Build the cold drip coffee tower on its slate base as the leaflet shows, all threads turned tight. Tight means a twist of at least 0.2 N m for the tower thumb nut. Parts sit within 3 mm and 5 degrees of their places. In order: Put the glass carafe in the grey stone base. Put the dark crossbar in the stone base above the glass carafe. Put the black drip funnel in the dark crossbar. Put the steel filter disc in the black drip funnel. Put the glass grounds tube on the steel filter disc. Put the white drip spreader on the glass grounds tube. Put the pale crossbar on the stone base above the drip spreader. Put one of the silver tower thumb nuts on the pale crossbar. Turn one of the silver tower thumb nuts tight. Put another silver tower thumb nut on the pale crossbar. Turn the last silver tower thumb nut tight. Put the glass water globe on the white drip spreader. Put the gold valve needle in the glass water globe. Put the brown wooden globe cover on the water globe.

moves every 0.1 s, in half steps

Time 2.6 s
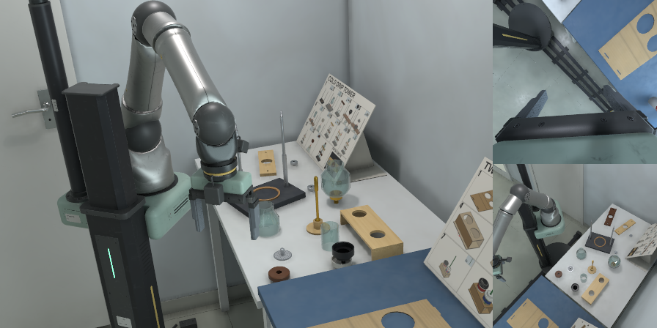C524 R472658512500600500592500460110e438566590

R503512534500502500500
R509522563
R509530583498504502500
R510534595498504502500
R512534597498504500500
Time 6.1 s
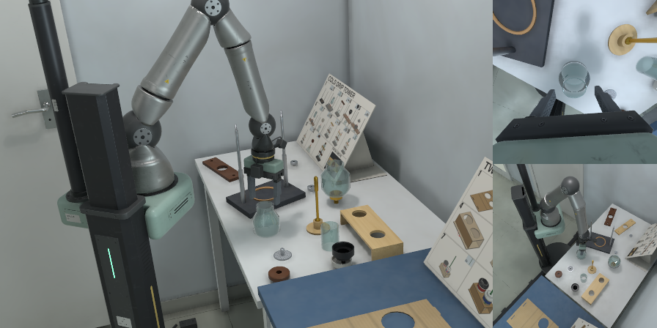C524 R490715649495600493582500442076e467570651

R500534500
R500528500
R498516500
R500504500
hold
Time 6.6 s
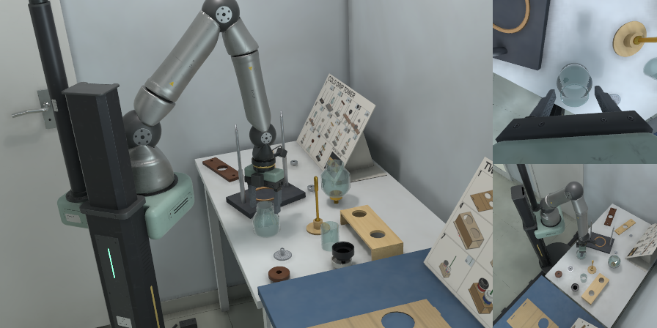C524 R490721649495600493582500442076e472575653

R500500500500498500462
hold
hold
hold
hold
hold
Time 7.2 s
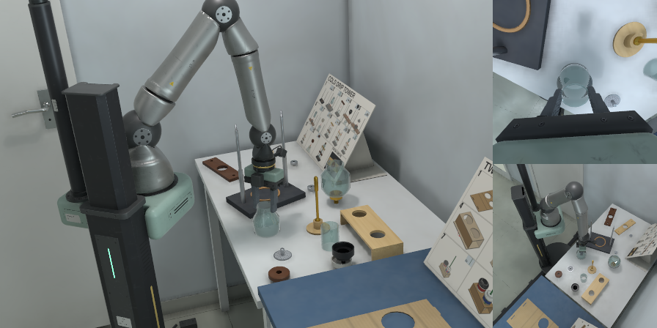C524 R490721649495600493582500443050e472575653

R500484500
R502468504
R510460519500496500500
R521460538500492500500
R535468565500486500500
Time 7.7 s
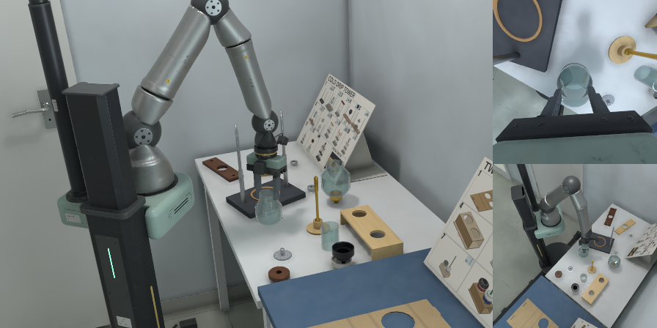C524 R493713655495600493585500447050e465570653

R541478584500482500500
R538484595500480500500
R528486599500480500500
R500492598500478500500
R472496598500478500500
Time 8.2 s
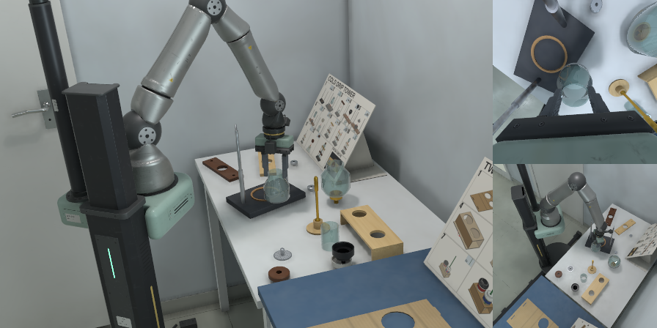C524 R499709682496600491594500465050e463571665

R458498595502480498500
R459500587502482498500
R471510558500488500500
R486516529500494500500
R495512512
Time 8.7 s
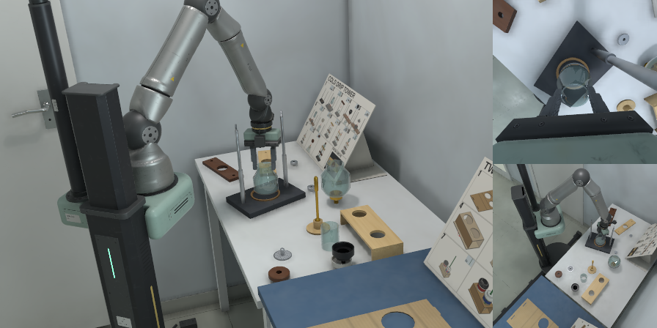C524 R492712698498600492597500476050e458573675

hold
hold
hold
hold
R498508500
R496518500500498500500
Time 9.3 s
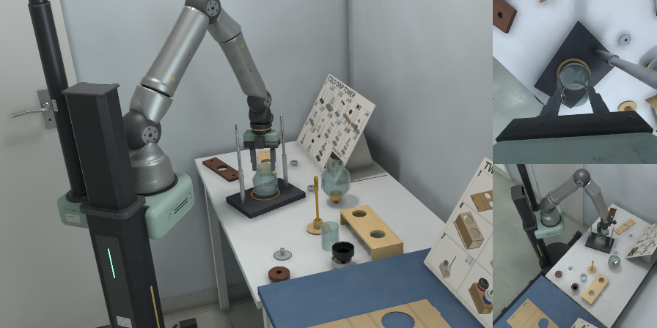C524 R491713699498600492597500476050e459574676

R496520500
R498516500
R500510500
hold
hold
R500502500500500500514
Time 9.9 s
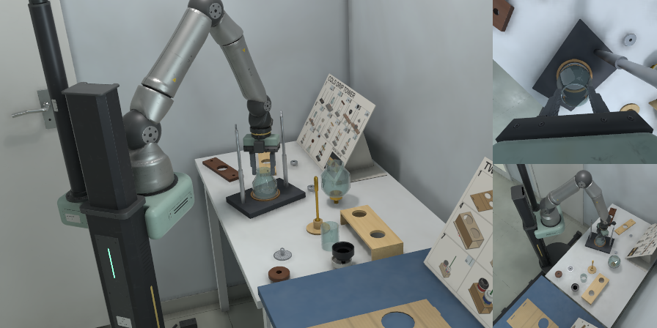C524 R491716699498600492597500477050e460576678

hold
hold
hold
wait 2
R500484500
R500464502
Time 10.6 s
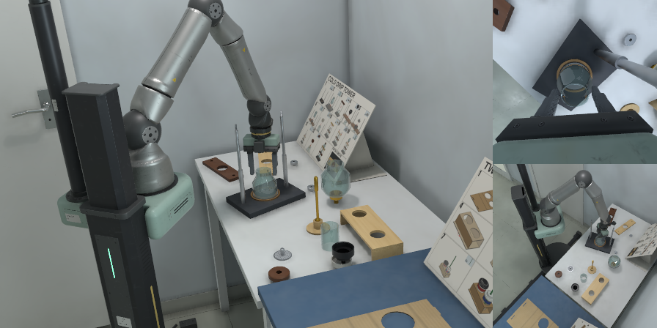C524 R491715699498600492597500477064e460576677

R498450506500498500500
R491444513500496502500e474470474
R477450534498488502500e471476488
R463466555496480500520
R452490574496474500500
